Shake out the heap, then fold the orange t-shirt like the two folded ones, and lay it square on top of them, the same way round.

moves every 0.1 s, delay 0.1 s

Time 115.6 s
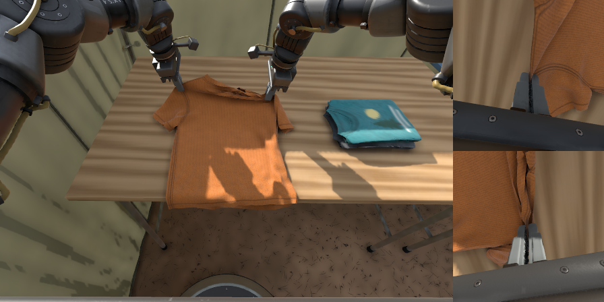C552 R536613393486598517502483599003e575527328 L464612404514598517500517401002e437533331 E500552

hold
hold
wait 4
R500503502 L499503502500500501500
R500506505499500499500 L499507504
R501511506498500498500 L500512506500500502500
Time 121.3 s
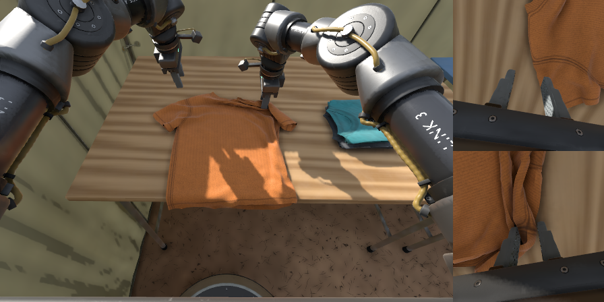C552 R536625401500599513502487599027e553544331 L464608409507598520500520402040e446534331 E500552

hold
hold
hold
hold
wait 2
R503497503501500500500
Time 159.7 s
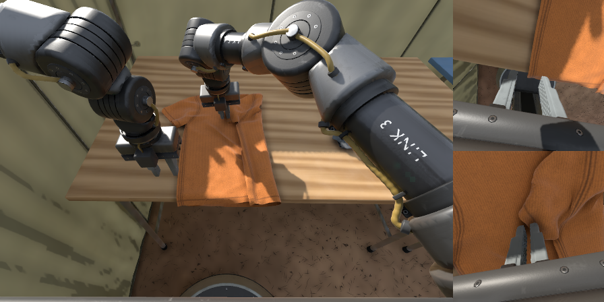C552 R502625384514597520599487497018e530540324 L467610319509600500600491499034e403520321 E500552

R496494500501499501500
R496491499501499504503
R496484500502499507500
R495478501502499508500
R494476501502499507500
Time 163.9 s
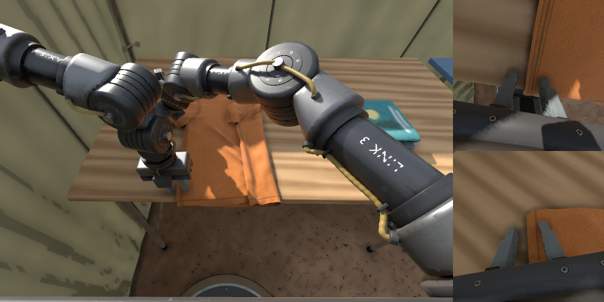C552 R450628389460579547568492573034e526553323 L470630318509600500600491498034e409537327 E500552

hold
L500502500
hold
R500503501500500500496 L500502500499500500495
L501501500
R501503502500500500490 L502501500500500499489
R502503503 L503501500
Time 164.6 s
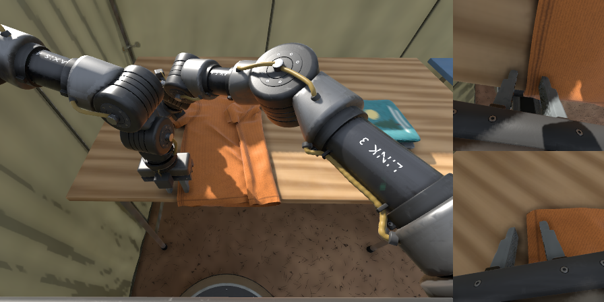C552 R450628390459578546568492573028e526553323 L471630318508600500600492498026e410537328 E500552

R504502505500501499493 L502501500500500500494
R503502505 L503501500
R502502503500500500493 L503500501500499500493
R502501502 L503500500
R501502501500500500497 L503501500500500500497
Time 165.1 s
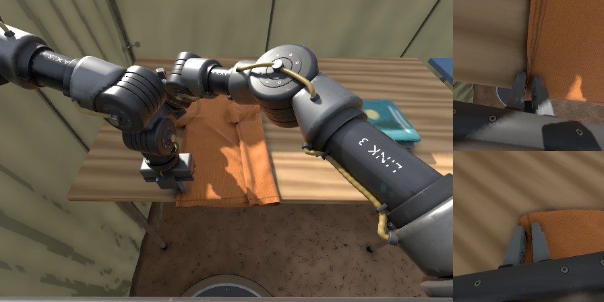C552 R451628391459578547568492573010e526554323 L472630318509600500600491498010e411537328 E500552

R502501502 L503500500e504496500
R502501502500500500495 L503500501
R502501503 L503501501
R502501502 L502501500500500500495
L501501500
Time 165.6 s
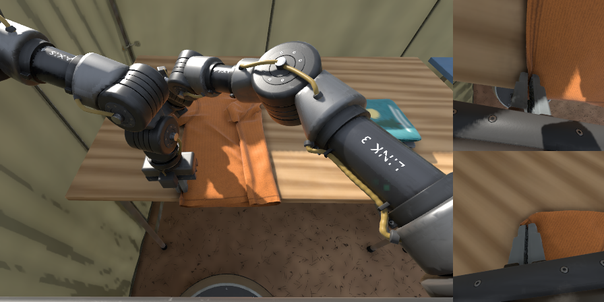C552 R452627392459578547568492573002e527553324 L474629318509600500600491498002e413535328 E500552

hold
hold
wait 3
R502495500498502500500 L501498500
R505489500497503502500 L502495500500500501500
R508481500496504503500 L504492499500500502500
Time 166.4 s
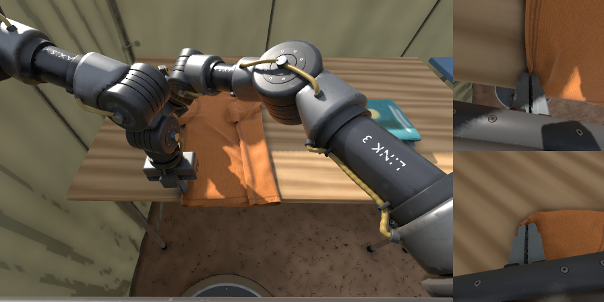C552 R452626392460579547569493572002e528553323 L474628318509600500600491498002e413535328 E500552

R512477500495505504500 L505490499500500503500
R513476499494507504500 L506489499500500503500
R515477500493509504500 L507490500500500503500
R517479500493510503500 L508491500500500503500
R519480500492511503500 L508492500500500504500
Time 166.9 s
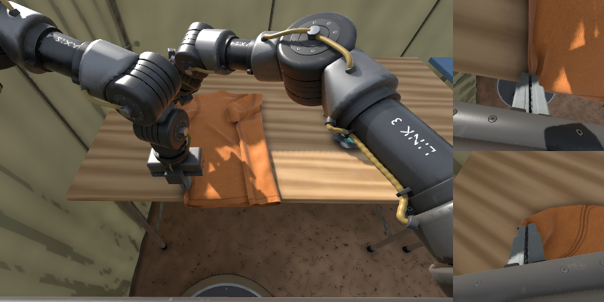C552 R460614392460581544579506561002e537543327 L477623318503600500600497498002e421529328 E500552

R521482499492511503500 L509492499500500504500
R523483499492511502500 L510493499500500504500
R523486499492512502500 L510494500500500505500
R524489500492513502500 L510495500500500505500
R525491499491514503500 L511495500500500505500e523489499
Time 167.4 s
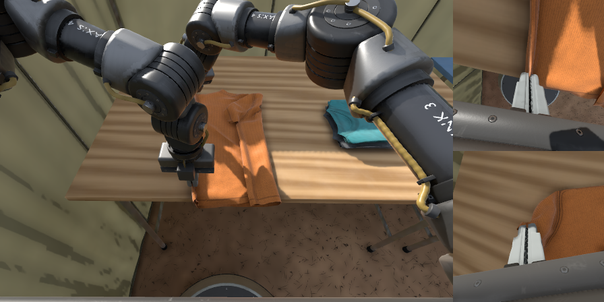C552 R472606392465585540589517542002e545537328 L482619318495600500600505499002e431525328 E500552

R526492499491514503500 L512496500500500505500e526486497
R527494499491515503500 L512497500500500505500e528486495
R527496499491515503500 L512498499500500505500e527489495
R528498500491515503500 L511498500500500505500e526493496
R527500500492514503500 L511500500500500505500
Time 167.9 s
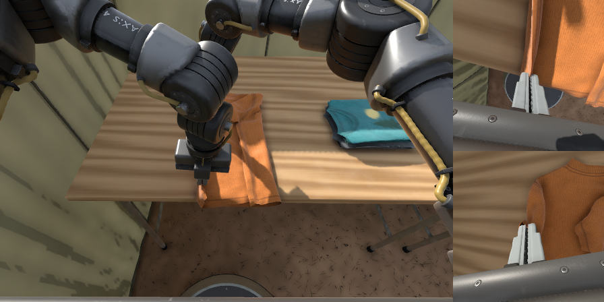C552 R486603392470589535595527513002e554535330 L488618318486599500599514499002e445519326 E500552

R527504499492514503500 L511502500500500505500
R527507499493514503500 L511502499500500505500
R527509499493514503500 L511502499500500505500e524498495
R526510499493514503500 L510503499500500505500e525496493
R525511500493513503500 L510504500501500505500e525496492
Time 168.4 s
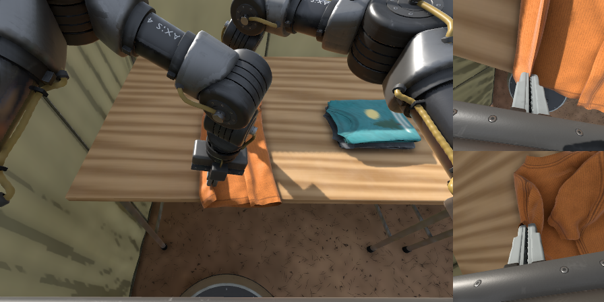C552 R500607391473591530593533485002e565538331 L494619317478597500597522499002e458519324 E500552

R523513499494512503500 L509505500501500505500e525498492
R522516499494512502500 L509506500500500505500e525501493
R521517499495512502500 L509507500500500505500
R518520500495511502500 L509508500500500506500
R515521500496510502500 L508509500500500506500
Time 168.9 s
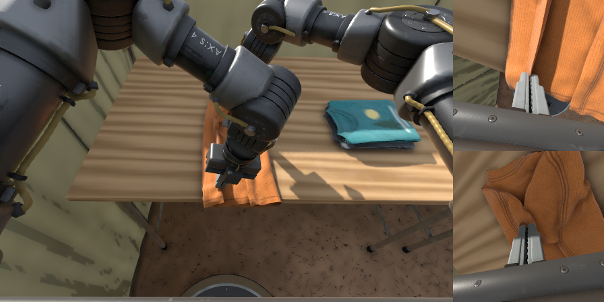C552 R511615391475593526586534462002e573545331 L499623318468595500595532499002e471520320 E500552

R511519500497508502500 L506509500500501505500
R508515500498506502500 L504507499500501504500
R503509499 L502504499501500503500
R501503500500501500500
L500500500500500500500
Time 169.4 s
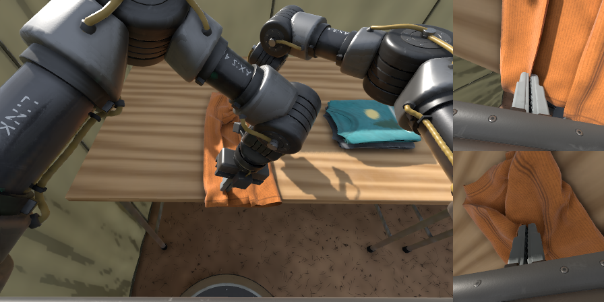C552 R514622391475593526582535454002e575549331 L501626317462593501593538499002e477524318 E500552

hold
hold
hold
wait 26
R500500499500500500510 L500499500500500500510
R501500499500500500515 L500499500500500500515
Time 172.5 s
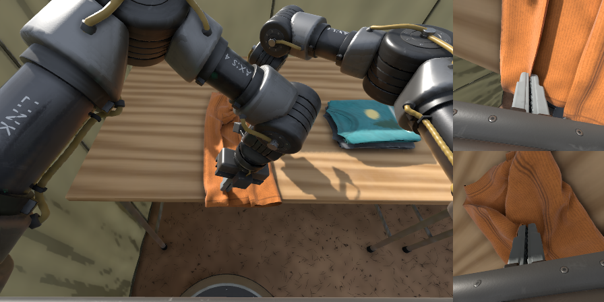C552 R514622391475593526582535454002e576549332 L501626318463593500593537498002e478524318 E500552

R501500499 L500498500
R501500499500500500520 L501498500500500500509
R501500499 L501498500
R501499499
L500499500
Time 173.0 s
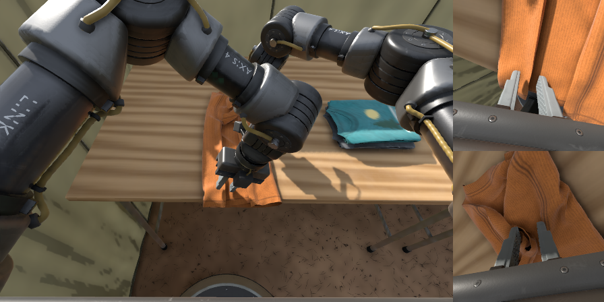C552 R515622390475593526582535454026e576549331 L501625318463593500593537498026e478523318 E500552

hold
R500500500
hold
R501498500 L501498500
R503489499501498498500e501487499 L504489499500500497500
R506479499501496496505 L507478499500500493505
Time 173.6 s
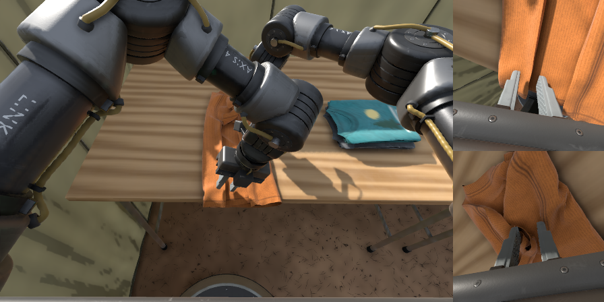C552 R515621390475593526582535454026e577549331 L501624318463593500593537498026e478523318 E500552

R510472500502494494500 L505470501501500490500
R512472500503493493507 L501468504502500489507
R515475502503492494500 L493470512503500490500
R516480504503492495500 L486473521504500491500
R517484506504493495500 L479476531505501492500
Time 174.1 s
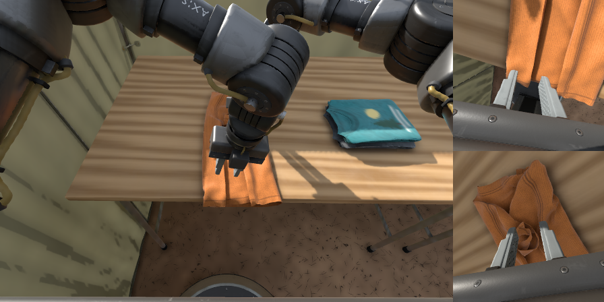C552 R522607391482594528591527468033e578536330 L500607322481598505598519499033e459509319 E500552

R516486507504493495504 L475479538505501492504e453483501
R516487508504493495500 L473481544505501492500
R515488509504493496503 L474484547505500492503
R515491509504493496500 L476488547506500492500
R514492508504494495500 L481491545506501492500
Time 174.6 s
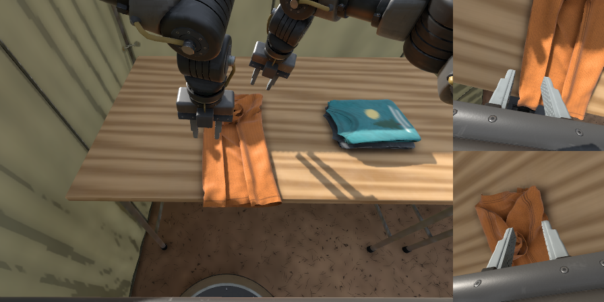C552 R530601395485593532595522480040e581532329 L489599342494599513600506499040e440505320 E500552

R513493507503495496500 L485493543506501494500
R512493506502495497500 L488495542506500496500
R513493507501496497500 L491496542505500498500e496504502
R512493507501496497503 L492497543505500498503e500504502
R510494506501496497500 L493497544506500498500
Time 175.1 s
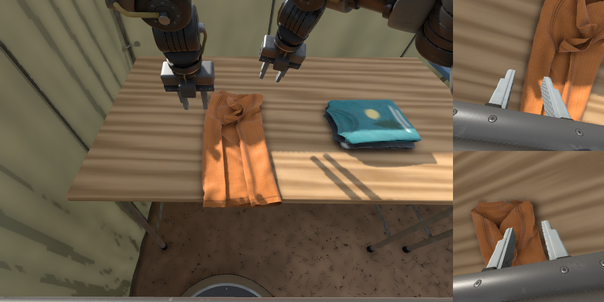C552 R537597399488593535598516490040e583528327 L481596367503597523600497498041e429508321 E500552

R510495506502497497500 L493498545506500498500
R509496506502497497500 L494498545506500498500
R510496506501496497500 L495498545506500498500
R509496506501496497500 L497499547506500498500
R508497506501496497500 L498499547506501498500
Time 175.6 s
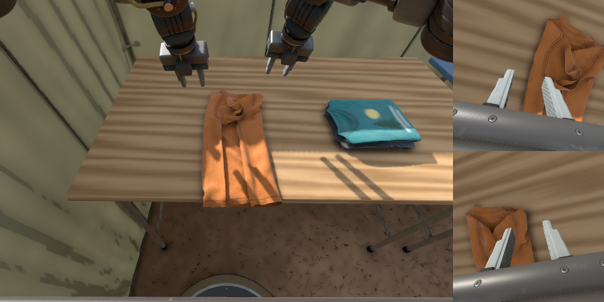C552 R542595402491593536599511497043e583527327 L478595391507594532600494498043e433514324 E500552

R506498506501497498500 L499500541505500498500
R504499504501498499500 L500500530504500498500
R502500502501499499500 L502500516
L502499505
hold
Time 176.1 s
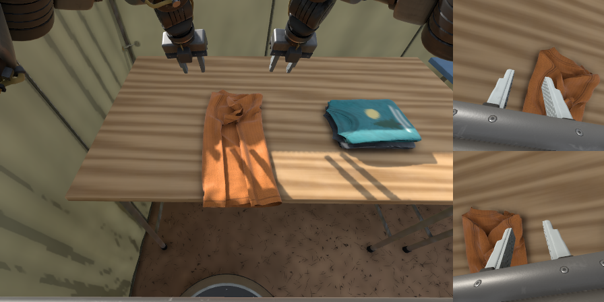C552 R544594404492592538600508501043e583526327 L478595404509593537600491497043e438519327 E500552

hold
L500500500 B501500500
B509500500
B524500499
B538500495
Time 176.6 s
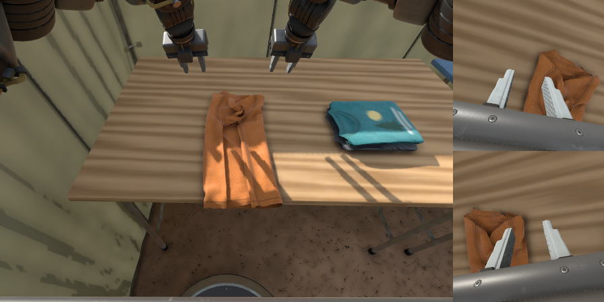C552 R544594404492592538600508501043e583527327 L478594405509592538600492497043e438519327 E500552

B544499490
B541499490
B530499491
B515499493
R499494493
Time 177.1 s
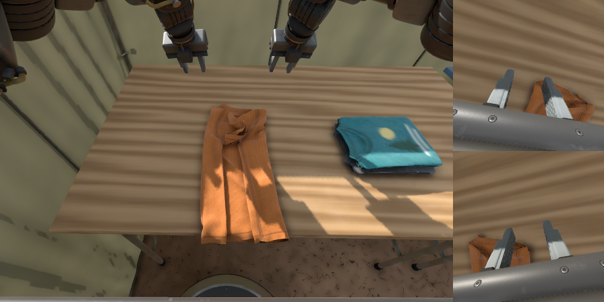C552 R544596403492593537600508501043e582526324 L478596403509593536600491497043e437519323 E500552

hold
hold
hold
hold
hold
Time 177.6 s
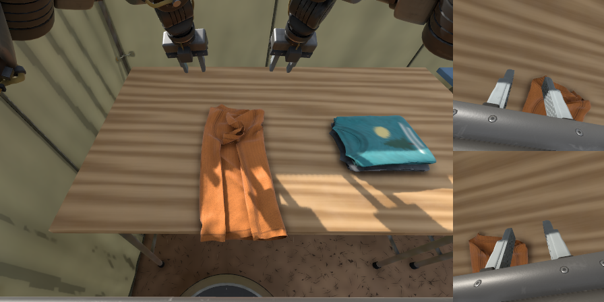C552 R544595404492592537600508501043e583526327 L478595404509593537600491497043e438519326 E500552

hold
hold
hold
hold
R498503501498504501500 L502504498498498498500 B500500500
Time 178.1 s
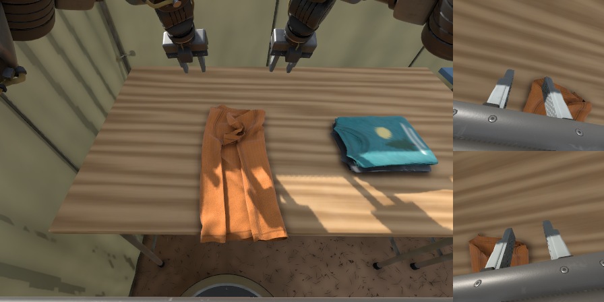C552 R544594404492592538600508501043e583526327 L478595404509592537600491497043e438519327 E500552

R497503499497508502492 L504505492497496496492
R494504498496512504500 L506508487495493494500
R493505498495515505486 L507510486494491493486
R493507499494516505500 L508512486493490492500
R493508498494517504494 L508512486493491492494
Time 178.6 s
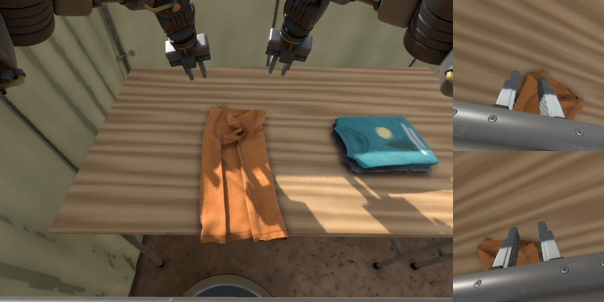C552 R542596403493594533597514481029e578528328 L481598399514594531598483509029e436521327 E500552

R492508497494517504500e481501501 L509512485493491492500
R493507497495517505494e483501502 L509511485493491492494
R494507498495517505500e484502501 L508511485492490492500
R493509498494517505494e482506501 L508511486493490492494
R493509498494516505500e482505501 L509511487493491492500
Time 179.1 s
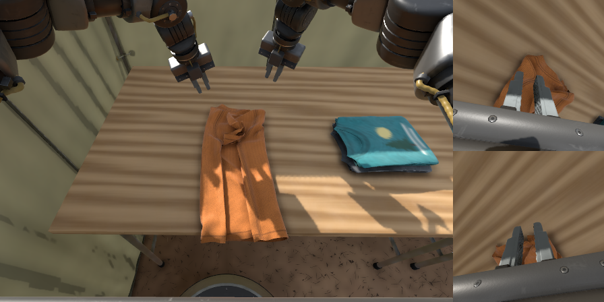C552 R537601402493597524584518448011e567531329 L486605391524595522591470530011e429527329 E500552

R493509497494516505497e483506501 L508511487493491492497
R493509496494517505500 L508510487493491492500
R493509496494517504493 L509511488493491492493
R493510497495517504500e484507500 L509511488493491492500
R492510497495517504500e489505500 L508511488493491492500
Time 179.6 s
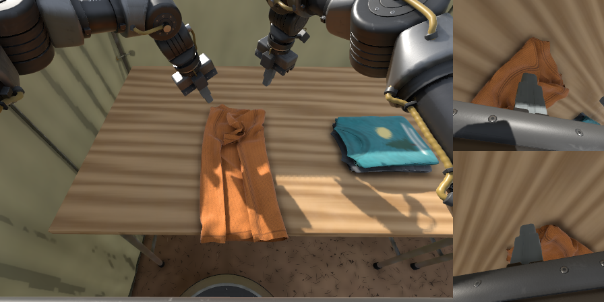C552 R534606400491598516562518424000e558535330 L490611385534593515579463549000e424534330 E500552

R493510496495517504500e491506500 L508510489493491493500
R493510496496517503500e488508499 L509510489494493495500
R493510496496518501500e489508501 L509510489494494496500
R493511495496518501500 L509509489494494496500
R493511495496518501500 L509510489494494496500
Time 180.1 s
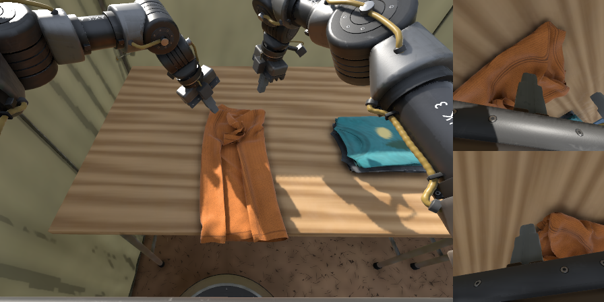C552 R530612398491599511534513407000e552539330 L495616379541591509568463563000e421541331 E500552

R493511495497518501500e492509500 L508510490495494496500
R492512495497518501500e495507501 L509510490494494496500
R493512495496517502500e496506501 L508509491494494497500
R494510495497514502500e497506500 L507507493495495497500
R496508496498511501500e499504499 L505505494497496497500
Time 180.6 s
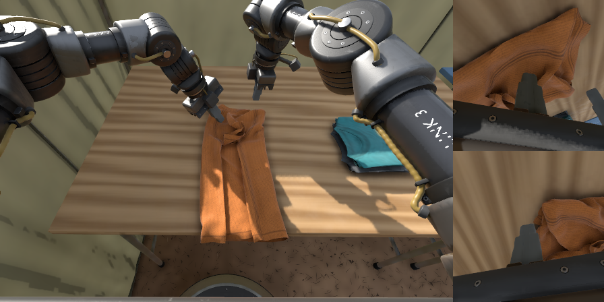C552 R526618396491599508504508400000e549543330 L499621374546589505559466573000e420547331 E500552

R498504498499506500500e500500499 L503503497
Re500499500 L501501499499499500500
hold
hold
R500500500
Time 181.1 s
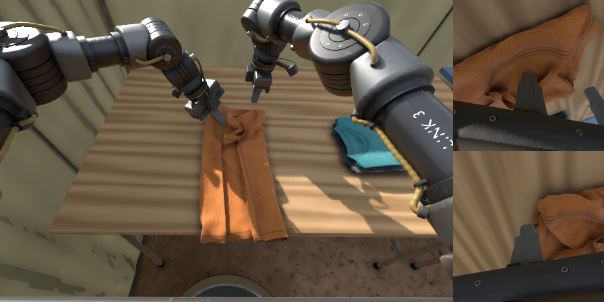C552 R526619396492599507499507400000e549543330 L500622373547588504556466575000e420548331 E500552

hold
L499500500
hold
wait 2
L504501498
L508501496
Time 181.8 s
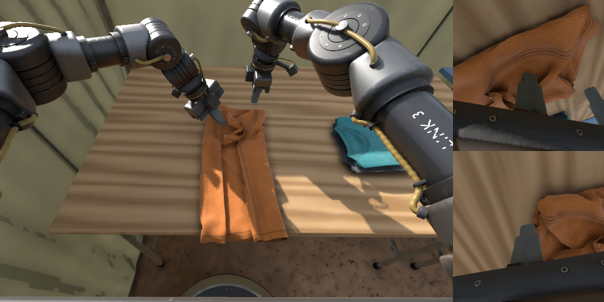C552 R526619396492599507499507400000e549543330 L499622373547588504556466575000e420548331 E500552

L513501493
L515502491
L516502489
L517503489
L516503490
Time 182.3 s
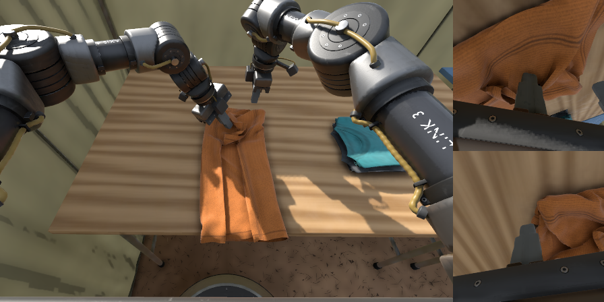C552 R526619396492599507499507400000e548543330 L506623370547588504556466575000e423549332 E500552

L516504490
L513503491
L510503493
hold
L502500498
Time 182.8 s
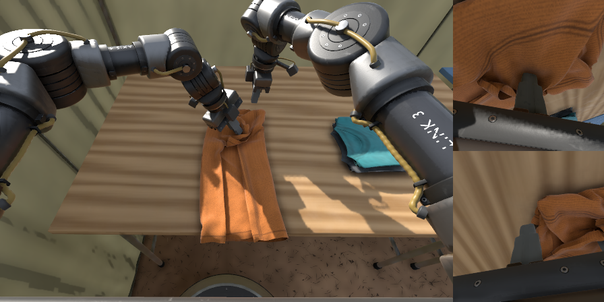C552 R526619396492599507499507400000e548543330 L513625365547588504556466575000e427551332 E500552

hold
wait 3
R500501500 L500497500
R500503499 L500493500499501501500
R500505499500500499500 L501491499497501503500
R500506499 L501491498497501504500
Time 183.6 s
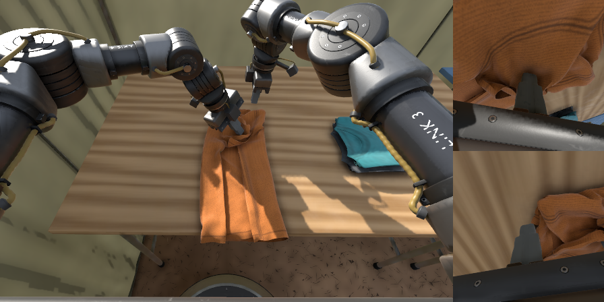C552 R526620395492599507499507400000e549544330 L513623365546589503557468575000e429549332 E500552

R499507499500500499500 L502493498497501504500
R500507499 L502496497497501503500
R500508498500500499500 L504500495496500504500
R500509498500500498500 L506501493496500504500
R500508498 L506502493497501503500
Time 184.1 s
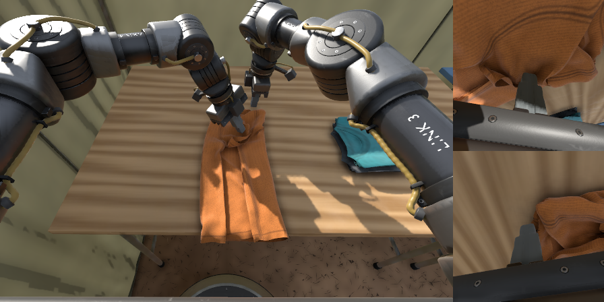C552 R526623395494600507499507400000e548546330 L515621363540592497560476576000e436546333 E500552

R500507499 L505502494498501502500
R500506499 L504504496499500502500
R500507499 L504505496500500502500
R500506499 L503507497500500502500
R500506499 L502508497500500502500
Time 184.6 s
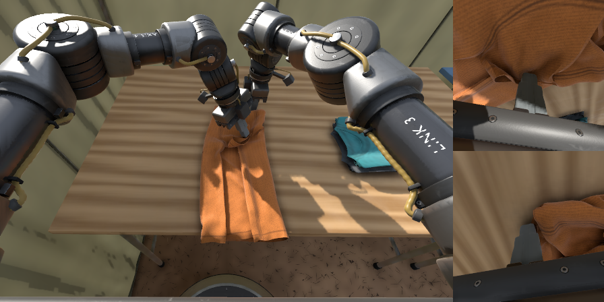C552 R526627394495600507499507400000e548548330 L517623360536593494562481576000e440546333 E500552

R500505499 L501508498
L500506499500500501500
R500501500 L500504500
hold
hold
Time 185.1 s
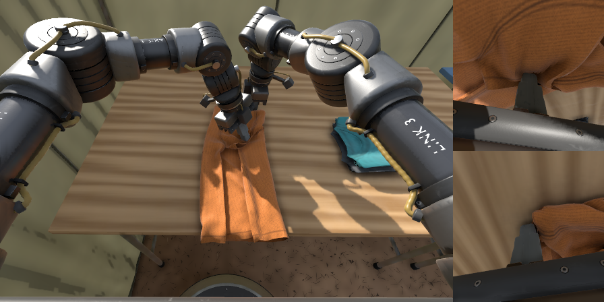C552 R526629394495600507499507400000e549549330 L517626360534594494562482577000e442548333 E500552

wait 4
R500501500 L500501499
L500502499
L500502500
R500502500 L500502501
R500502501
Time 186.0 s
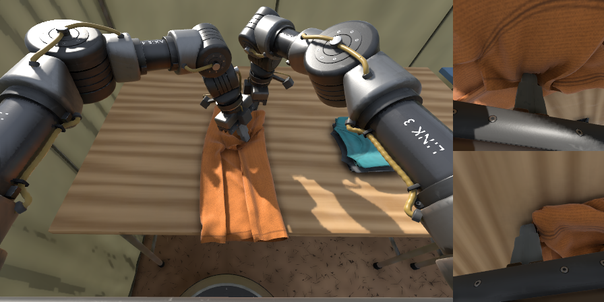C552 R526629394495600507499507400000e549549330 L517626360534594494562482577000e442548333 E500552

R500502502
R500502504501500500500
R500501505 L500501500
R501502506
R502502507501501500500
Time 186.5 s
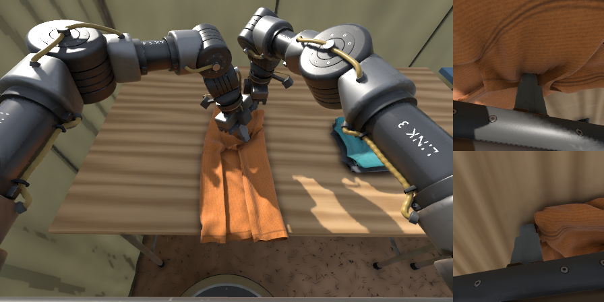C552 R526629396494600508499508400000e546550330 L517627360534594494562482576000e442548333 E500552

R501502509
R502502510501500500500
R501502511
R501502511502500500500
R501501509e500502500
